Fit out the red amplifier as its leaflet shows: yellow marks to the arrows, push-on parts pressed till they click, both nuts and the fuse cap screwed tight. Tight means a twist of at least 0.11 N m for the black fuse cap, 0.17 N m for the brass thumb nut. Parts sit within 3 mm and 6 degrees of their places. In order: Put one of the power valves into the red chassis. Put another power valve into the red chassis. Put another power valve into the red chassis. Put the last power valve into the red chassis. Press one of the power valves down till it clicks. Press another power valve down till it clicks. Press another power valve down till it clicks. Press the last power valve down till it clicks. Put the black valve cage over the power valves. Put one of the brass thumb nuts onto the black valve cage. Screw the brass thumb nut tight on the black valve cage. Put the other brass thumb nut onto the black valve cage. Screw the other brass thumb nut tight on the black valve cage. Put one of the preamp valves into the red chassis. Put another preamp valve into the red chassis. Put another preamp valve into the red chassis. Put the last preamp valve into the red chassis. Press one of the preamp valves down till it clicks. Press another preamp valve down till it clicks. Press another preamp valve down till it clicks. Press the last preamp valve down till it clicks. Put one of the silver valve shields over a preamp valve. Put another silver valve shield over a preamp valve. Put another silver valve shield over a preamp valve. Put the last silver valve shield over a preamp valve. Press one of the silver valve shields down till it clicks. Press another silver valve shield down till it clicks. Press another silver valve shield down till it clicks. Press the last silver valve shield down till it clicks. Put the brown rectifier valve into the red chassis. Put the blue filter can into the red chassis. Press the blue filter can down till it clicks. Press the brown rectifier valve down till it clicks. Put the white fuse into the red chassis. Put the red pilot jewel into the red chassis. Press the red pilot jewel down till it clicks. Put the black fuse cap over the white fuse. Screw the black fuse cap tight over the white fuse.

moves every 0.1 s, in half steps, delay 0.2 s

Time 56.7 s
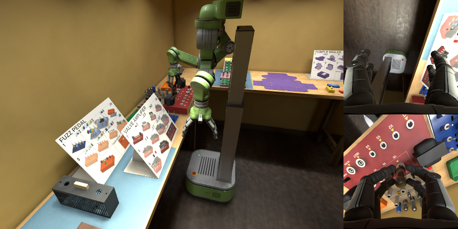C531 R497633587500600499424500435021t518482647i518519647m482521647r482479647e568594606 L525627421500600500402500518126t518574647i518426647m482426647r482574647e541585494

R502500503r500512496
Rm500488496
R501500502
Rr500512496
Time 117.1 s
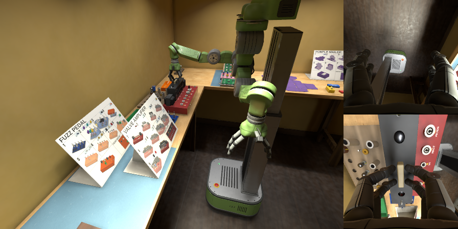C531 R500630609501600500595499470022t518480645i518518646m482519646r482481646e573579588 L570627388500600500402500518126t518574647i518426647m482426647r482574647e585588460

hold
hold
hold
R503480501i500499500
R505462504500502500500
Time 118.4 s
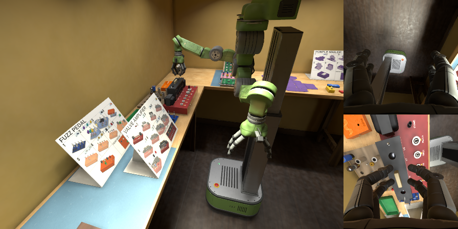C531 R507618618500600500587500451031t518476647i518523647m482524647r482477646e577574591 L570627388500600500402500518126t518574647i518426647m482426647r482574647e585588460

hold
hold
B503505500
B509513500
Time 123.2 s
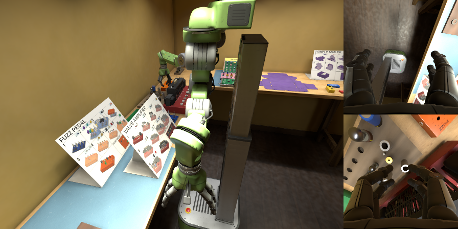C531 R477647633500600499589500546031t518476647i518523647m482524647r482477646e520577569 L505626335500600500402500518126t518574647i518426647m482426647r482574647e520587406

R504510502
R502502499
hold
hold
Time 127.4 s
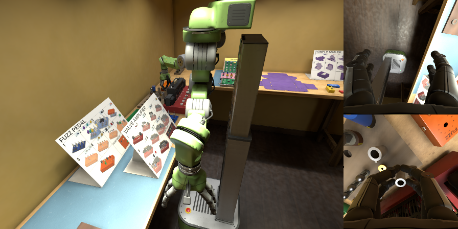C531 R477658636500600500586500551000t518494646i518506646m482518646r482480647e519581573 L505626335500600500402500518126t518574647i518426647m482426647r482574647e520587406

hold
Rr500504499
hold
hold
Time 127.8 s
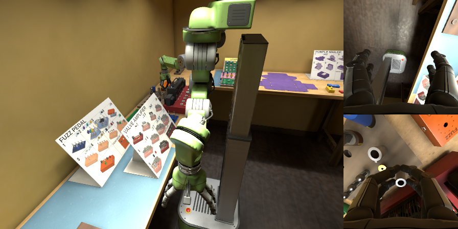C531 R477658636500600500586500551000t518493646i518506646m482519646r482481646e519581573 L505626335500600500402500518126t518574647i518426647m482426647r482574647e520587406

hold
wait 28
R503496501
R507488507e500500504
R513478518e504502510 Le500500500
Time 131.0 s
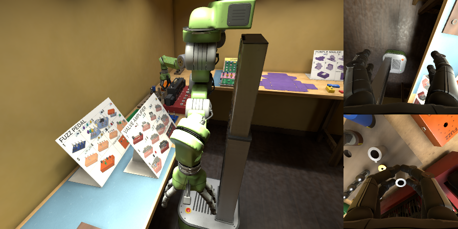C531 R477658636500600500586500551000t518493646i518506646m482519646r482480646e519581573 L505626335500600500402500518126t518574647i518426647m482426647r482574647e520587406

R525478536
R535486549
R531498545
R523508528
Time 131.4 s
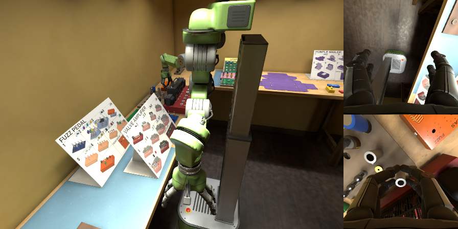C531 R481654642500600500586500551000t518493646i518506646m482519646r482480646e520580575 L505627335500600500402500518126t518574647i518426647m482426647r482574647e520588406

R510510512
R504506502
hold
hold
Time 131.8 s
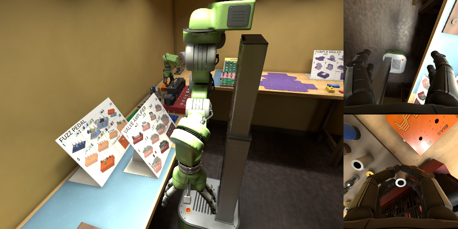C531 R484656647500600500586500551000t518493646i518506646m482519646r482480646e521578581 L506626335500600500402500518126t518574647i518426647m482426647r482574647e520587406

hold
hold
hold
hold
R503502498
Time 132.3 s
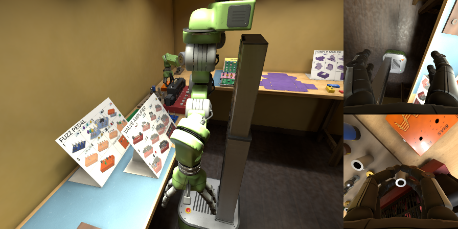C531 R484656647500600500586500551000t518493646i518506646m482519646r482480646e521578581 L506626335500600500402500518126t518574647i518426647m482426647r482574647e520587406

R503504498
R503506498
R502504499
hold
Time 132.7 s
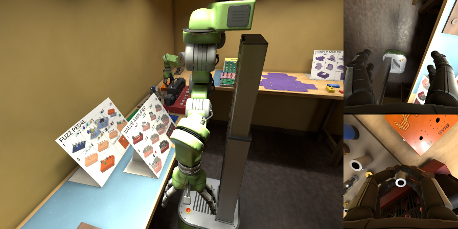C531 R484657647500600500586500551000t518493646i518506646m482519646r482480646e521578581 L505626335500600500402500518126t518574647i518426647m482426647r482574647e520587406

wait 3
Rt500497500i500502500m500498499r500502499
Rt500488501i500512501m500503500r500498500
Rt500483501i500518501m500506500r500495500
Rt500485501m500506500r500495501
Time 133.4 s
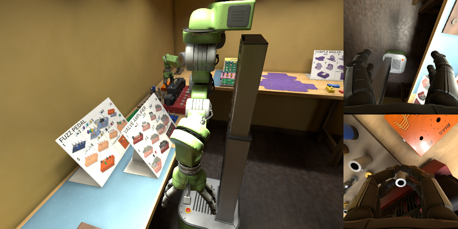C531 R484658647500600500586500551000t518493646i518507646m482519646r482480646e521579581 L505626335500600500402500518126t518574647i518426647m482426647r482574647e520587406

Rt500492500
Rm500502500r500498500
hold
Ri500501500
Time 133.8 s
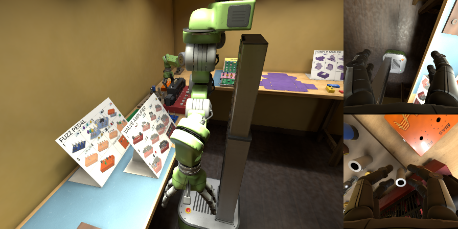C531 R484658647500600500586500551032t518476647i518523647m482525646r482476647e521579581 L506626335500600500402500518126t518574647i518426647m482426647r482574647e520587406

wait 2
R501484497t500502499i500497499m500497499r500503499
R498468494t500508498i500488497m500489497r500511497
R488462481499500498500t500502499i500496499m500496499r500503499
R476464463t500508498i500488497m500488497r500512497e492502477
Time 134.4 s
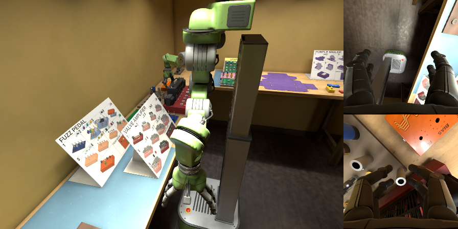C531 R484657647500600500586500551033t518476646i518525647m482525646r482475646e521578581 L505626335500600500402500518126t518574647i518426647m482426647r482574647e520587406

R455472436497500499500t500496502i500506502m500505502r500495502e485512462
R441482419496500498500e480514453
R443496420i500508502
R454506435497500499500t500498500
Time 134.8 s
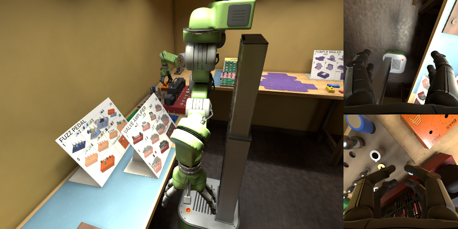C531 R479650640501600500586500551018t518482645i518515644m482516644r482484644e520579575 L506626335500600500402500518126t518574647i518426647m482426647r482574647e520587407

R471512457
R486512478497500499500
R495508492
R499504498
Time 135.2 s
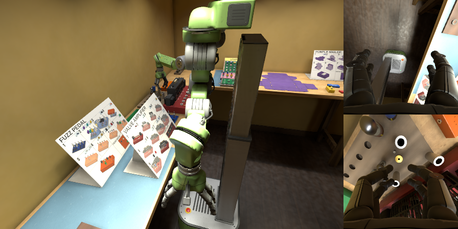C531 R468651625502600498586499551031t518477647i518523647m482523647r482477646e516582568 L505627335500600500402500518126t518574647i518426647m482426647r482574647e520587407

hold
hold
hold
hold
hold
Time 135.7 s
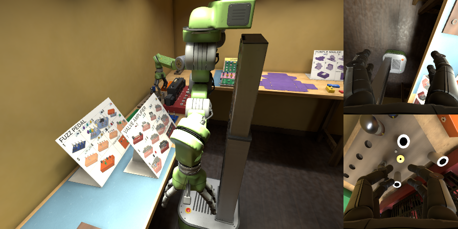C531 R468652625502600497586499551031t518477646i518523647m482523647r482477647e515582567 L505626335500600500402500518126t518574647i518426647m482426647r482574647e520587407

R503514501
R503530501499502503500
R502542499
R500544500
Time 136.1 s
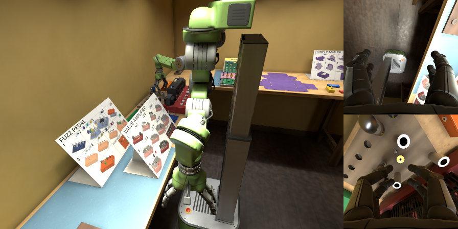C531 R468654625502600497586500551031t518477646i518523647m482523647r482477647e515582568 L506627335500600500402500518126t518574647i518426647m482426647r482574647e520587407

R500544500
R502542499
R502536499
R503528498
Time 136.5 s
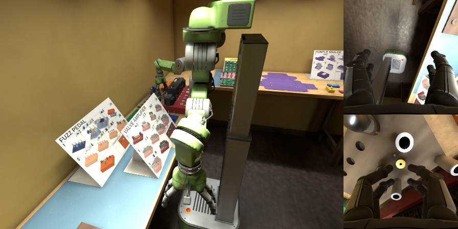C531 R468662625501600497586501550031t518477646i518523647m482523647r482477647e515586569 L505626335500600500402500518126t518574647i518426647m482426647r482574647e520587407

R502514499
hold
hold
hold
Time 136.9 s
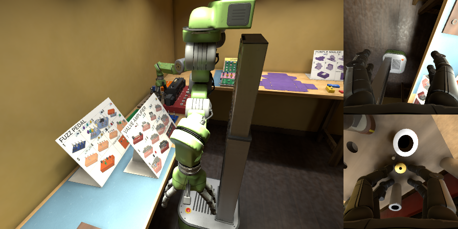C531 R468668625501600497586501550031t518477646i518523647m482523647r482477647e515587569 L505626335500600500402500518126t518574647i518426647m482426647r482574647e520587407

Rt500505500i500495500m500495500r500505500
hold
Ri500495500m500495500r500505500
Rt500505500i500495500m500495500r500505500
Rt500500501i500499500m500495500r500505500
Rt500499500m500495500r500505500
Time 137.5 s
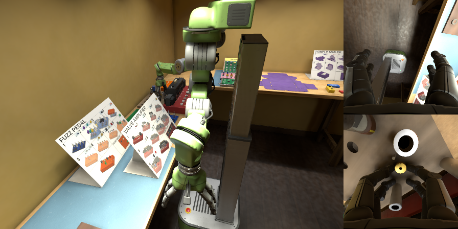C531 R468668625501600497586501550023t518481647i518520647m482519647r482481647e515587569 L505626335500600500402500518126t518574647i518426647m482426647r482574647e520587407

Rm500495500r500505500
Rt500500499m500495500r500505500
Rm500495500r500505500
Rm500495500r500505500
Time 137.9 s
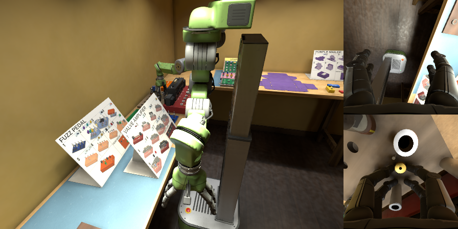C531 R468668625501600497586501550023t518480647i518519647m482514647r482486647e515587569 L505626335500600500402500518126t518574647i518426647m482426647r482574647e520587407

Rm500495500r500505500
Rm500495500r500505500
Rt500502499i500496498m500497498r500503498
Rt500505499i500492498m500494497r500506497
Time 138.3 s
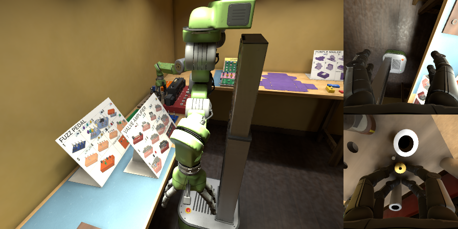C531 R468668625501600497586501550023t518480647i518519647m482508647r482492647e515587569 L505626335500600500402500518126t518574647i518426647m482426647r482574647e520587407

Rr500505497
Rt500505499r500505498
R503490501500506500500
R506474501500518500500
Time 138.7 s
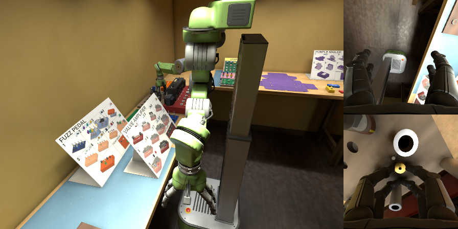C531 R468668625501600497586501550020t518481646i518517646m482506646r482494646e515587569 L505626335500600500402500518126t518574647i518426647m482426647r482574647e520587407

R510448505502532499500
R518418510502542499500
R533396515
R549386518500496496500
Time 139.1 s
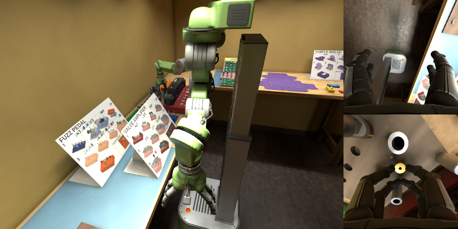C531 R469663626501600497592500539020t518481647i518517647m482506646r482494646e516587568 L505626335500600500402500518126t518574647i518426647m482426647r482574647e520587407

R564386519497470495500
R576390518497454495500
R590408514496450498500
R605430512497454499500
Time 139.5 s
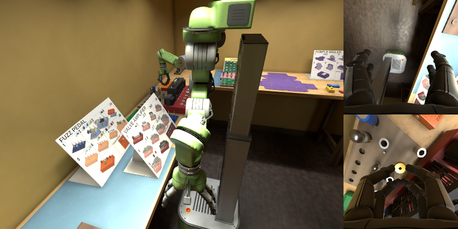C531 R478641629502600498593499537020t518481647i518517647m482506646r482494646e521580568 L506626335500600500402500518126t518574647i518426647m482426647r482574647e520587407

R613452507498460501500
R613470502498466501500
R593488501498474501500
R564504500497484499500
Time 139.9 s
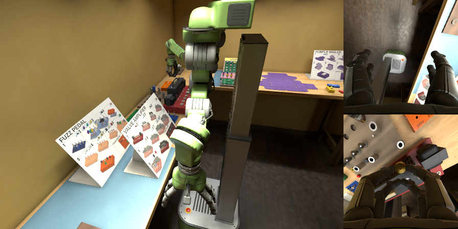C531 R498625632503600498576499565020t518481647i518517647m482506646r482494646e531572565 L505626335500600500402500518126t518574647i518426647m482426647r482574647e520587407

R536512501499490498500
R514512500
hold
hold
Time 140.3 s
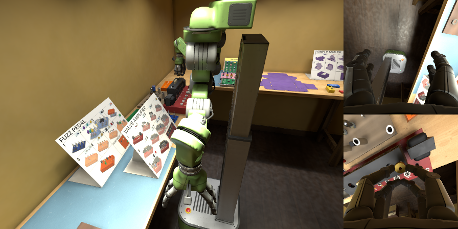C531 R512625632502600498567500574020t518481647i518517647m482506646r482494646e538572563 L506626335500600500402500518126t518574647i518426647m482426647r482574647e520587407

hold
hold
R499502498
R499508498
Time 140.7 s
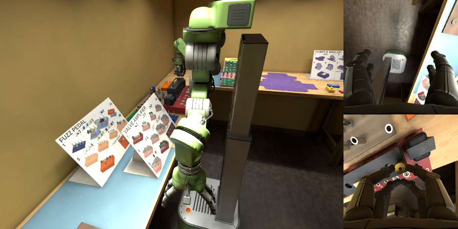C531 R512626633503600498567500575020t518481647i518517647m482506646r482494646e538572562 L505626335500600500402500518126t518574647i518426647m482426647r482574647e520587407

R499512498
R501514497
R502514499
R502514499
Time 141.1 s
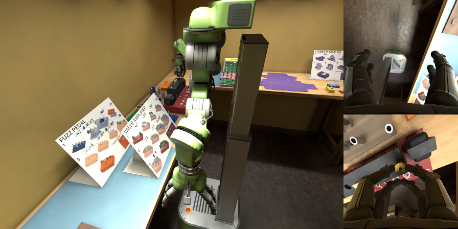C531 R512627632503600498566500575020t518481647i518517647m482506646r482494646e538573562 L506626335500600500402500518126t518574647i518426647m482426647r482574647e520587407

R502508499
hold
hold
R497502495500538500500t500507498i500488496m500490496r500510496
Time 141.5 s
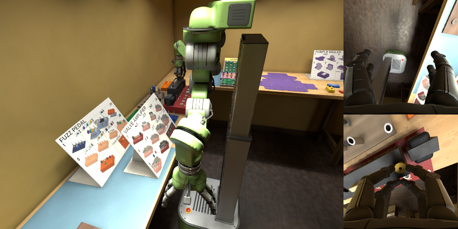C531 R512630632503600498567500575020t518482646i518517647m482506646r482494646e538574562 L506626335500600500402500518126t518574647i518426647m482426647r482574647e520587407

R489502490500580500500t500508497i500486495m500488495r500512495
R485502491498604501500t500509497
R483502492498614501500i500485495m500488494r500512494
R482500497500618500500
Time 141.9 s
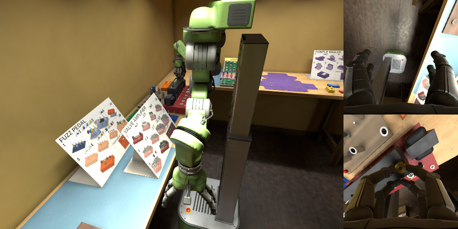C531 R511630632502600497584500554019t518483646i518517647m482506646r482494646e538576562 L506626335500600500402500518126t518574647i518426647m482426647r482574647e520587407

R481502500499618498500i500486495
R482502505498618501500
R484502508498616501500
R486500511500616500500
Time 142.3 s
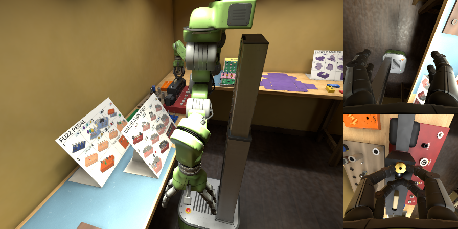C531 R508630631499600497599500485019t518483646i518517647m482505646r482494646e536581563 L506626335500600500402500518126t518574647i518426647m482426647r482574647e520587407

R488502515500618500500
R492502517500618500500e496514512 Le500498500
R496500517500616500500
R499500517500616500500
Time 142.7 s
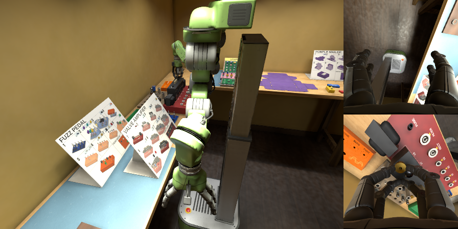C531 R504630633497600498554500416018t518483646i518517647m482505646r482494646e535586565 L506626335500600500402500518126t518574647i518426647m482426647r482574647e520587407

R505502518501616502500
R508502516501616502500
R511500514500618500500
R515502512498618501500
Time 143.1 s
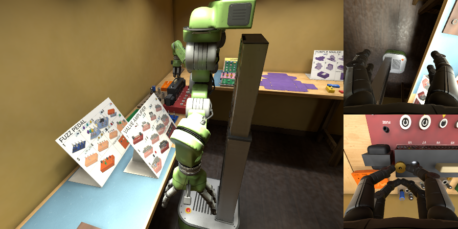C531 R504630637497600501473500404018t518483646i518517647m482505646r482494646e534589568 L506627335500600500402500518126t518574647i518426647m482426647r482574647e520587407

R516502511500616500500
R518500505500616500500
R520500502500618500500
R521502499501618502500e505504497
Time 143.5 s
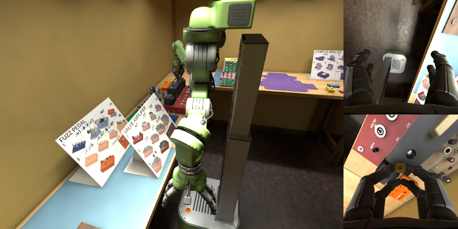C531 R506630640499600503406500466018t518482646i518516646m482505646r482494646e534592570 L506626335500600500402500518126t518574647i518426647m482426647r482574647e520587407

R520502494500616500500e506496491
R517500489500616500500
R515502486500616500500
R513502483500616500500
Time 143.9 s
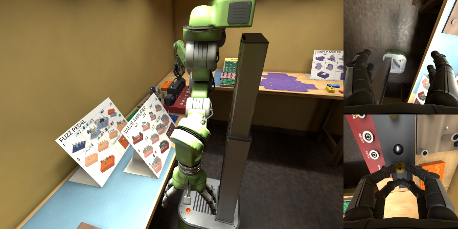C531 R510630640502600503412500548018t518482646i518516646m482505646r482494646e535593570 L506626335500600500402500518126t518574647i518426647m482426647r482574647e520586407

R510500482500618500500
R504502481500618500500
R502500480500614500500
R497500481500610500500
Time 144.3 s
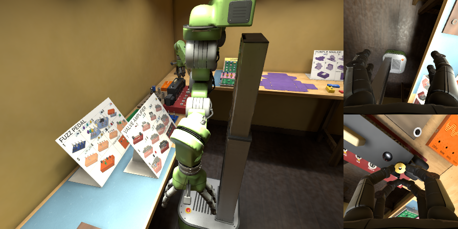C531 R513630637503600501478500598018t518482646i518516646m482505646r482494646e536595569 L506626335500600500402500518126t518574647i518426647m482426647r482574647e520586407

R495502484499596498500
R496500490499560498500
hold
R501502497
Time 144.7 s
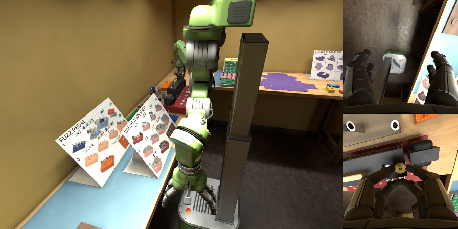C531 R512630633503600498553500585018t518482646i518517646m482505646r482494646e536594567 L506626335500600500402500518126t518574647i518426647m482426647r482574647e520586407

hold
Rt500507498i500490497m500491496r500509496
Rt500502499i500496499m500497499r500503499
R502500499498492501500t500499500i500501500m500501500r500499500
R503502505498460501500t500498500i500501500m500501500r500499500
